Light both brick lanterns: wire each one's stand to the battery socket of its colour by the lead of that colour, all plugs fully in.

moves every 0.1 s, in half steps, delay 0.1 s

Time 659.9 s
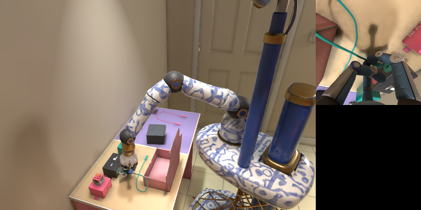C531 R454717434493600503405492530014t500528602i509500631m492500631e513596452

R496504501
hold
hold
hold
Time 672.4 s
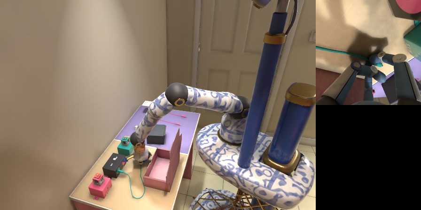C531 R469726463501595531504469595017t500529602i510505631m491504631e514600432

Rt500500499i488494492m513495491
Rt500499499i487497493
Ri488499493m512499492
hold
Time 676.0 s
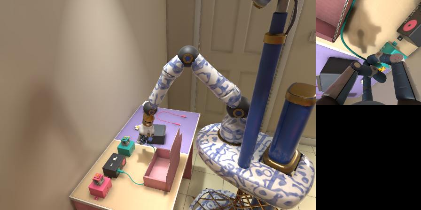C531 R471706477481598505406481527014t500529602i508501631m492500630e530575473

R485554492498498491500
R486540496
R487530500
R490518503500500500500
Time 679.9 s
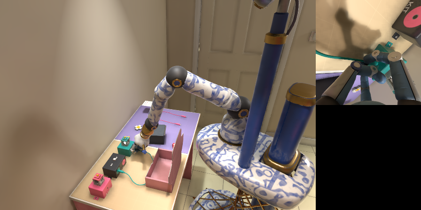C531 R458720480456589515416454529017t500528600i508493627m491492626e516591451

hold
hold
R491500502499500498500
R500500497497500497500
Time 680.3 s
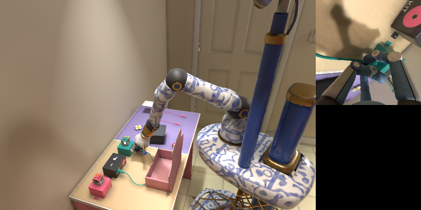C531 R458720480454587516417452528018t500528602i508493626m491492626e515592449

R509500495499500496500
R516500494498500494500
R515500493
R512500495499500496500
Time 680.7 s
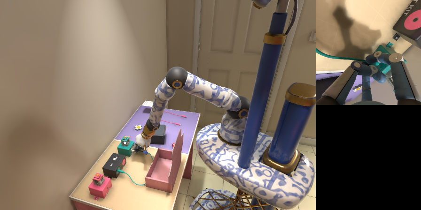C531 R460720479457589515416454528014t500528602i508499630m491498630e516590451

hold
hold
hold
Rt500500501i512507504m488507504
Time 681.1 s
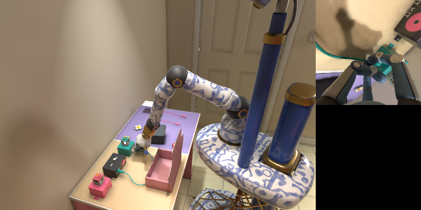C531 R461720478458590514415456529014t500528602i507503632m491501631e517589452

Ri516510509m485511509
Ri516510509m485512509
Rt500500498i508505506m493507506
Ri498500504m503500504
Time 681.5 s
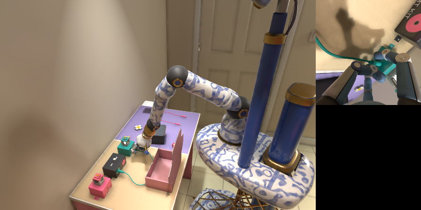C531 R462720478459590514415456529036t500528603i522512640m478512639e517589451

Ri494497503m507496503
Ri494497503
Ri498499503m503498503
Rt500500501i500500503m499501504
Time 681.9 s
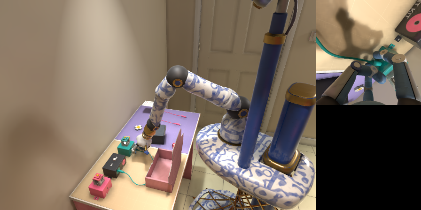C531 R462720478459590514415456529029t500528600i518510644m483510643e517589451

Rt500500502
hold
hold
R504492499t500477521i515509494m486508494
R509482498t500451530i510506487m490505487
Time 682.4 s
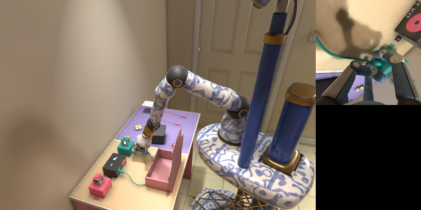C531 R462720478459590514415456529031t500528603i519511647m481511647e517589451

R513470497500502500500i507504487m493504487
R517458499500506500500i499499491m501499491
R524448503499512498500t500487503i493496497m507496497
R531442508499520498500t500495501i495497499m505497499
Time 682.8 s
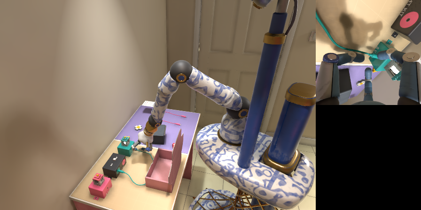C531 R465712478459590515416456531037t500480632i526515633m474515633e521583451

R535436517499530498500t500499500i495498500m505498500
R539436525497538497500t500502499i499499499m502499499
R541440533496548495500t500506497i493496496m507496496
R542448540498554494500t500499499i499499499m501499499
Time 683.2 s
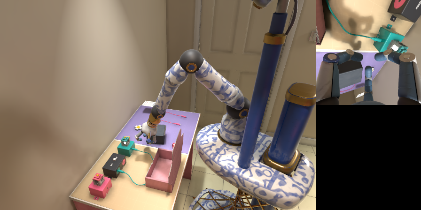C531 R473698483465591523425458552030t500478632i521512632m480512632e530572449

R539456543498556494500t500503498i492496496m507496496
R540460547497558497500t500498502i501501502m499501502
R541468552496560498500t500502500i497499500m503499500e514488498
R542476553497560497500t500498502i503502503m497502503e507494505
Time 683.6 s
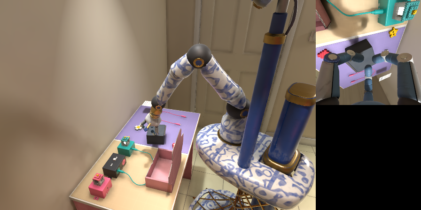C531 R483689493479592532453462579022t500480631i516509630m484509630e537566447

R543486558497560497500t500499501i502501502e497502505
R546492558497560497500
R547498559497560500500
R547502562497560500500
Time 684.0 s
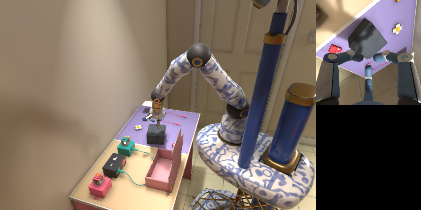C531 R494686507498594535498465594026t500479633i518511633m482511633e537567449

R547504562499558498500
R544502562499558498500
R547502562498558501500
R547502562498558501500
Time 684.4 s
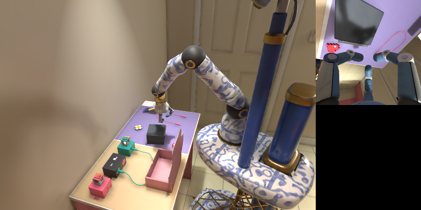C531 R503687518512594532534466588026t500479633i518511633m482511633e533569454

R546502564498558501500
R547504565498558501500
R549504564498558501500
R547504562498558501500
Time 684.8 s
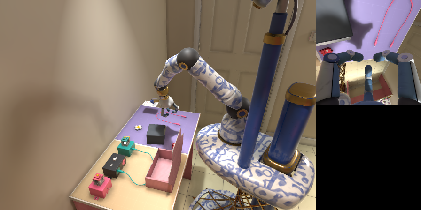C531 R514688532523595522569468565026t500479633i518511633m482511633e529574463

R546506561498558501500
R543510560498558501500
R539514559501558502500
R536518556501558502500
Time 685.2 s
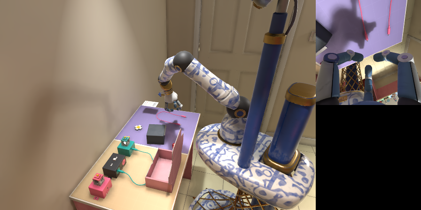C531 R524690545530595509591469529026t500479633i518511633m482511633e526581475

R537520553500558500500
R534522553500556500500
R530522548501552502500
R528520542501548502500
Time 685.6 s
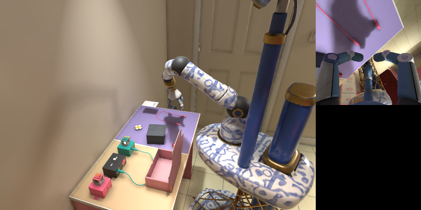C531 R531694556531595496594469488026t500479633i518511633m482511633e524591488

R523516533500540500500
R518512527500530500500
R513508518500520500500
R506506510501514502500
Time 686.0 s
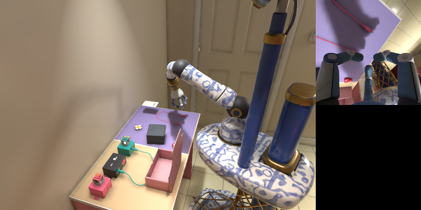C531 R535697563529595488587469462026t500479633i518511633m482511633e526599499

R504502505
hold
hold
hold
Rt500511506
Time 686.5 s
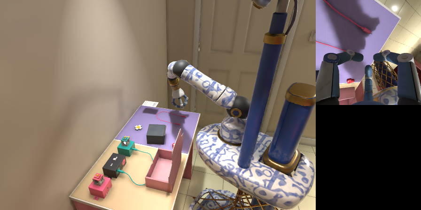C531 R536698564528595487586469458026t500479633i518511633m482511633e527600501

Rt500514503
Rt500520493
Rt500524486
Rt500522484
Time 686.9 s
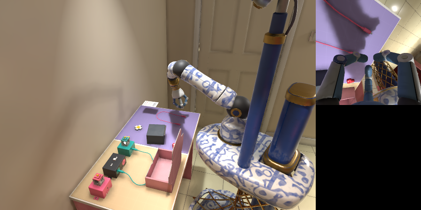C531 R536698564528595487586469458017t500493635i518511633m482511633e527600500

Rt500520482
Rt500518480
Rt500514483
hold
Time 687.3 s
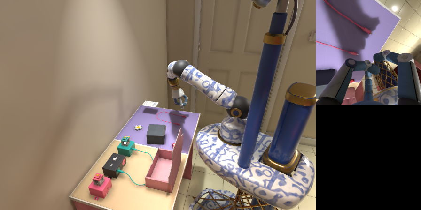C531 R536698564528595487586469459026t500520612i518511633m482511633e527600500

hold
R501508504
R503518510
R507534520
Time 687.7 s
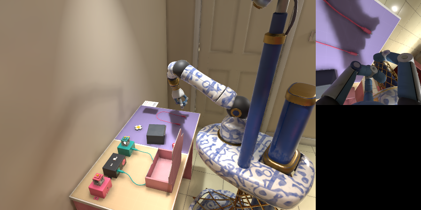C531 R536699564528595487586469459031t500528602i518511633m482511633e527600501

R509548526500502500500t500500501
R509554532
R510552531500502500500
R508540522
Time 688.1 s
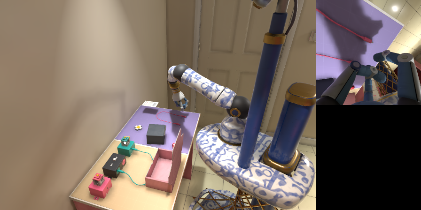C531 R538708570528595486585469458031t500529603i518511633m482511633e528609507

R503524513
R501510504
hold
hold
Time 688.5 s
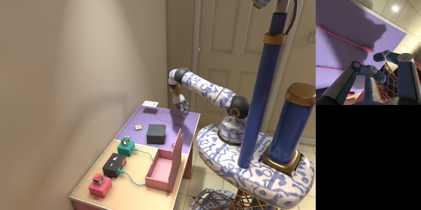C531 R539714573528595486585469457031t500529603i518511633m482511633e529615511

hold
R498506504
R495516507
R491530511
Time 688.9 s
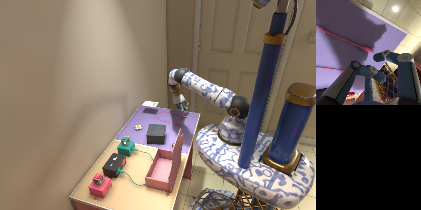C531 R539715573528595486585469457031t500529603i518511633m482511633e529615511

R486538512500502500500
R488538510
R492534506
R497524503
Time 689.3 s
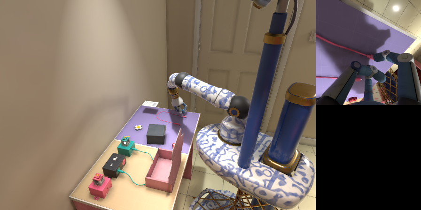C531 R536722575528595486584469457031t500529603i518511633m482511633e531623514

R498512501
hold
hold
hold
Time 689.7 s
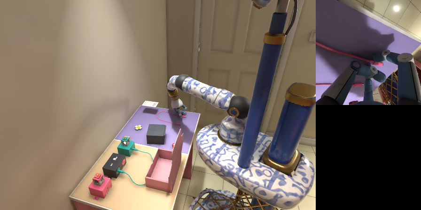C531 R536726576528595486584469457031t500529603i518511633m482511633e531626515

R500500500
Ri492495502m508495502
hold
Ri488493496m511493497
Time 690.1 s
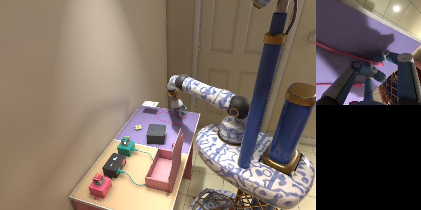C531 R536726576528595486585469457030t500529603i517510633m483510633e531626515

Ri487492491m513492492
Ri487492490m513492491
Ri486494488m514494489
Rt500500498i485496487m516496487
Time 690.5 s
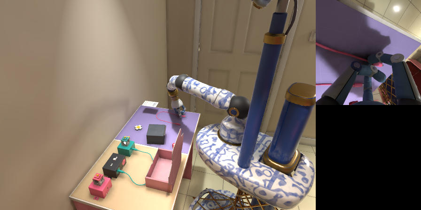C531 R536726576528595486585469457015t500528603i508502631m491502631e531626515

Rm516499488
Ri486499489
Rm515500489
hold
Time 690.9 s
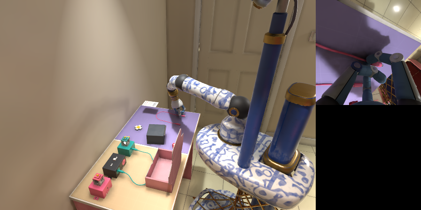C531 R536726576528595486585469457014t500529601i508499630m492500630e531626515

hold
hold
R502494499500498500500
R502488499500496500500
R500480497500494500500
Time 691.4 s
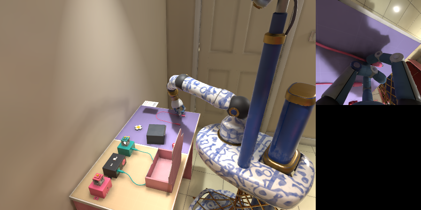C531 R536725576528595486585469458014t500528601i508500629m492500630e531625515

R500472497500490500500
R499464496500486500500
R500458494499482498500
R499450493499476498500
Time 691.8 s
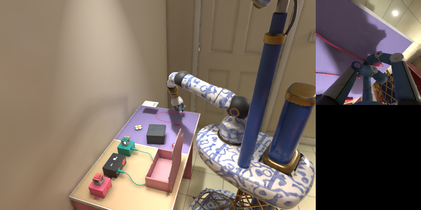C531 R536719575529595489588469465014t500529601i508500629m492500629e529620512

R498442491499472498500
R497436490500468497500
R495430491500464497500
R495422491500460497500
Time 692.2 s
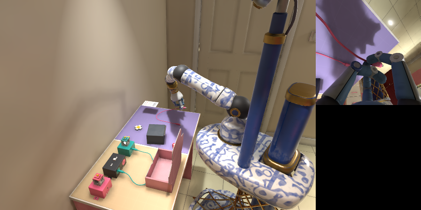C531 R535706573531595496594468486014t500529601i508500629m492500629e527608506

R495414488499456496500
R494410487499452496500
R494408487500448494500
R494406487500446494500
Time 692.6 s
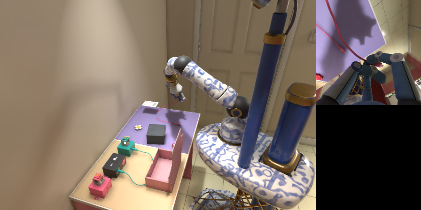C531 R534687571533594507592466519014t500528601i508500629m492500629e528593497

R493408488500446494500
R493410488500444494500
R493412488503444495500
R490412488505444496500
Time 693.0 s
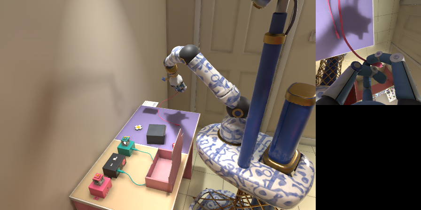C531 R532667569530593522575463555014t500529601i508500629m492500629e534577485

R488410489503442495500
R489410491503444495500
R488408492505444496500
R489410491503444497500
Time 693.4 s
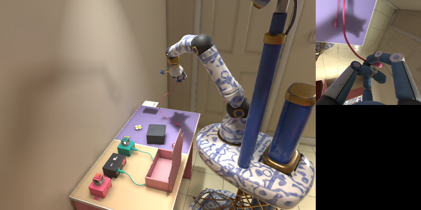C531 R529647567519591536543459580014t500528601i508500629m492500629e546563475

R488408492503444497500
R485408492504444499500
R484408493504444499500
R482410491504446499500
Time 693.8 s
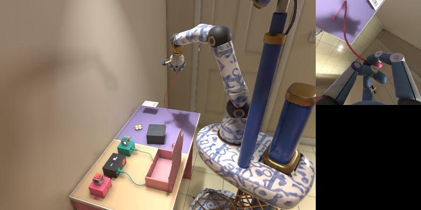C531 R526627565502590544505456590014t500528601i508500629m492500629e562554469

R477414488506448500500
R475422482504450502500
R472428476503452500500
R467436470503456500500
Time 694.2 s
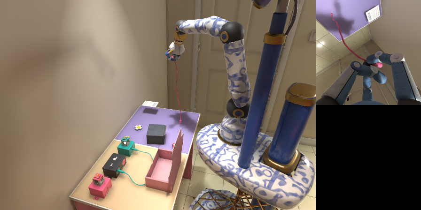C531 R520608562484588544471453583014t500529601i508500629m492500629e573550466

R462444464504460502500
R460454458501464502500
R459460451501466502500
R455468446501472502500
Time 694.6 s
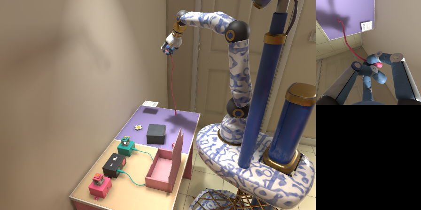C531 R511597554471587540449451570014t500528601i508500629m492500629e578549464

R451474439500474503500
R449484433500476500500
R448490426500480500500
R444496421498482501500
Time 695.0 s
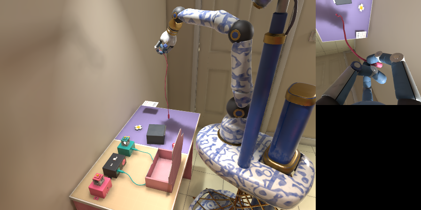C531 R500592540464587534436450559014t500529601i508500629m492500629e580549461

R443500417498484501500
R442502416500486500500
R443502417500486500500
R443502417498484501500
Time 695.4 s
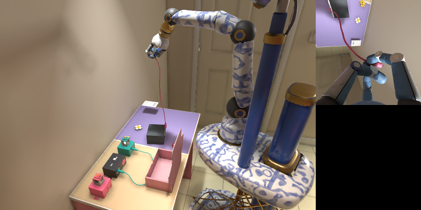C531 R488592521460587530430450551014t500528601i508500629m492500629e582548459

R442502418498484501500
R440502417498486501500
R442502416500486500500
R446500420500486500500
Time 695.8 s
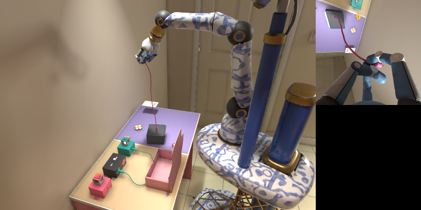C531 R475593502457587525425450543014t500529601i508500629m492500629e578549458

R449500428498486501500
R453502432498486501500
R457502437500488500500
R462500443500490500500
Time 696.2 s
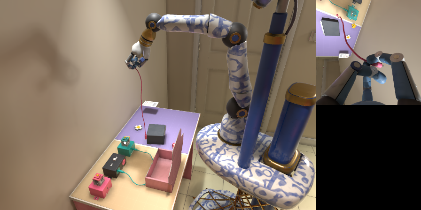C531 R464593486455587521421450535014t500529601i508500629m492500629e572550457

R466500450498492501500
R471500459498492501500e478506487
R476502465500492500500
R480500470500494500500
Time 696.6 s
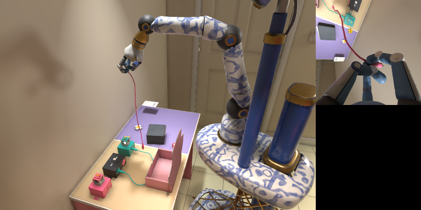C531 R457593476453587517419450530014t500528601i508500629m492500629e567551455

R485500479498496501500
R490500485
R494500490500498500500
hold
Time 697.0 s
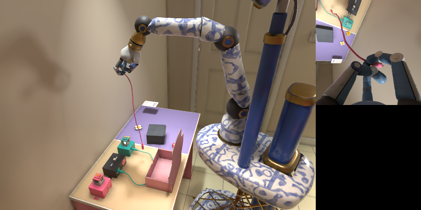C531 R454593471453587516418450529014t500529601i508500629m492500629e564552453

hold
hold
R500498500
hold
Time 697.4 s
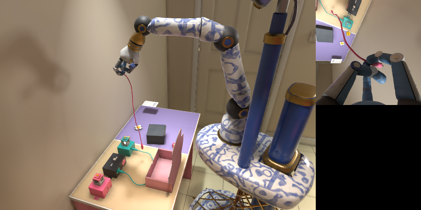C531 R454593471453587516418450528014t500528601i508500629m492500629e563552453

hold
hold
hold
hold
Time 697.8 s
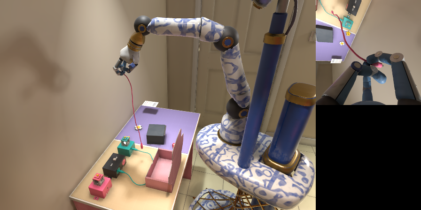C531 R454593471453587516418450528014t500529601i508500629m492500629e563552453

hold
hold
hold
hold
